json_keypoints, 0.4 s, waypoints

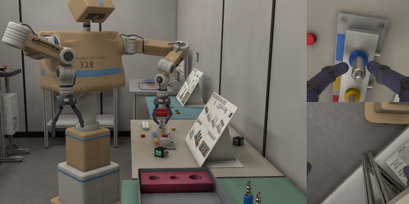R 298 -303 1017, 1 0 -100, 0 100 0, 126, tips 0 -74 146, 0 74 147. L 274 300 938, 0 0 -100, 50 87 0, 25, tips 0 21 146, 0 -21 146. Base. Camera 1664 -1132 1426, -70 69 -19, 70 71 1
{"right": {"points": [297.3, -303.1, 1137.3, 298.1, -376.4, 1017.4, 298.0, -230.3, 1017.1], "thumb": [0.0, -74.4, 146.1], "index": [0.0, 73.7, 146.7]}, "left": {"points": [273.8, 300.0, 1057.8, 285.1, 319.5, 937.7, 262.7, 280.3, 937.8], "thumb": [0.0, 21.1, 146.0], "index": [0.0, -20.7, 146.2]}, "base": [0.0, 0.0, 0.000]}

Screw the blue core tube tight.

{"right": {"points": [297.1, -303.2, 1137.2, 298.0, -376.5, 1017.4, 297.9, -230.4, 1017.0], "index": [0.0, 73.6, 146.8]}, "left": {"points": [273.6, 299.2, 1057.3, 263.4, 319.4, 937.3, 283.7, 278.8, 937.3], "thumb": [0.0, 20.6, 146.1], "index": [0.0, -20.8, 146.1]}}
